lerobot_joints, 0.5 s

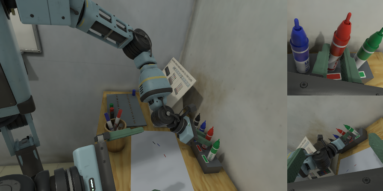R joints 61 -13 -73 58 120 -20 140, 420 332 244, 7 99 -10, 75 -12 -65, 110. L joints 4 69 -31 87 -25 -52 -56, 382 687 83, 61 69 -40, 75 -66 0, 20. Torso joints 489. Base. Camera 563 194 503, -68 55 -49, 58 81 11
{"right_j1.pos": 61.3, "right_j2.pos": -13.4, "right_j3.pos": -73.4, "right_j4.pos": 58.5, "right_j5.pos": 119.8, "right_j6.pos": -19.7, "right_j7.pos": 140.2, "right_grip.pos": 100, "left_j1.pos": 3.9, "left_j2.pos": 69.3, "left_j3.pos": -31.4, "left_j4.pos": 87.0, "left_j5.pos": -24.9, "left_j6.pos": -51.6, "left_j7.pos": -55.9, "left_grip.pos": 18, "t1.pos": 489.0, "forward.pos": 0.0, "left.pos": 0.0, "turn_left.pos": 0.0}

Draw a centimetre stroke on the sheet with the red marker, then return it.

{"right_j1.pos": 61.3, "right_j2.pos": -13.5, "right_j3.pos": -73.4, "right_j4.pos": 58.4, "right_j5.pos": 119.8, "right_j6.pos": -19.7, "right_j7.pos": 140.2, "right_grip.pos": 100, "left_j1.pos": 5.0, "left_j2.pos": 67.0, "left_j3.pos": -31.9, "left_j4.pos": 84.4, "left_j5.pos": -26.8, "left_j6.pos": -50.5, "left_j7.pos": -55.7, "left_grip.pos": 9, "t1.pos": 489.0, "forward.pos": 0.1, "left.pos": -0.2, "turn_left.pos": 0.0}
